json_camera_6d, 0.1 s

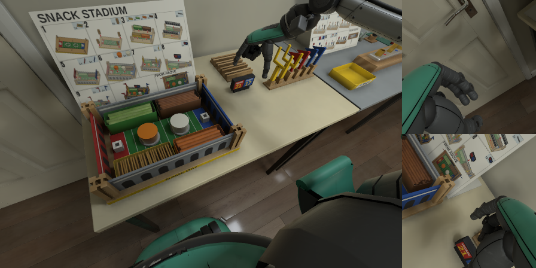R 156 -211 521, -7 57 82, -82 -50 28, 62, tips 15 -6 125, 15 99 125, 6 43 74, -10 40 66, -21 39 60. L -536 40 135, -4 57 82, 43 75 -50, 22, tips 15 -28 124, 24 -65 126, 6 -65 126, -10 -40 66, -21 -39 59. Base. Head -26 48. Camera 461, 7 -56 -82
{"right": {"position": [0.156, -0.211, 0.521], "rotation": [-0.572, 0.650, -0.500, -0.817, -0.502, 0.283], "gripper": 0.062, "thumb": [0.015, -0.006, 0.125], "index": [0.015, 0.099, 0.125], "middle": [0.006, 0.043, 0.074], "ring": [-0.010, 0.040, 0.066], "little": [-0.021, 0.039, 0.060]}, "left": {"position": [-0.536, 0.040, 0.135], "rotation": [0.900, -0.335, 0.280, 0.435, 0.748, -0.501], "gripper": 0.022, "thumb": [0.015, -0.028, 0.124], "index": [0.024, -0.065, 0.126], "middle": [0.006, -0.065, 0.126], "ring": [-0.010, -0.040, 0.066], "little": [-0.021, -0.039, 0.059]}, "base": [0.000, 0.000, 0.000], "head": [-0.454, 0.837]}

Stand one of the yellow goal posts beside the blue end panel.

{"right": {"position": [0.202, -0.240, 0.533], "rotation": [-0.662, 0.595, -0.456, -0.747, -0.572, 0.338], "gripper": 0.062, "thumb": [0.015, -0.006, 0.125], "index": [0.015, 0.100, 0.125], "middle": [0.006, 0.043, 0.074], "ring": [-0.010, 0.040, 0.066], "little": [-0.021, 0.039, 0.060]}, "left": {"position": [-0.536, 0.040, 0.135], "rotation": [0.900, -0.335, 0.280, 0.435, 0.748, -0.501], "gripper": 0.022, "thumb": [0.015, -0.028, 0.124], "index": [0.024, -0.065, 0.126], "middle": [0.006, -0.065, 0.126], "ring": [-0.011, -0.040, 0.066], "little": [-0.021, -0.039, 0.059]}, "base": [0.000, 0.000, 0.000], "head": [-0.454, 0.837]}
